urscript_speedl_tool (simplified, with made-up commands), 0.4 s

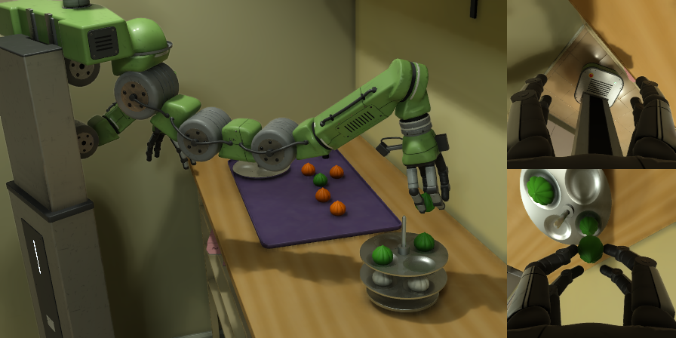R 329 607 1248, 23 97 -11, 43 0 90, 35, tips 19 -26 146, 18 25 146, -18 21 146, -18 -21 145. L -303 762 1957, 0 100 0, 83 0 -56, 126, tips 18 74 147, 18 -74 147, -18 -74 147, -18 74 147. Base. Camera 1663, -2 38 92, 100 6 0

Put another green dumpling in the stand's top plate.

right: speedl(in_tool([-0.015, -0.147, 0.042, 0.08, 0.00, 0.30]), a=5)
right: rq_move(214)
right: set_thumb([0.000, 0.000, 0.000])
right: set_index([0.000, 0.000, 0.000])
right: set_middle([0.000, 0.000, 0.000])
right: set_ring([0.000, 0.000, 0.000])
left: speedl(in_tool([0.000, 0.000, 0.000, 0.00, 0.00, 0.00]), a=5)
left: rq_move(0)
left: set_thumb([0.000, 0.000, 0.000])
left: set_index([0.000, 0.000, 0.000])
left: set_middle([0.000, 0.000, 0.000])
left: set_ring([0.000, 0.000, 0.000])
set_base([0.000, 0.000, 0.000])
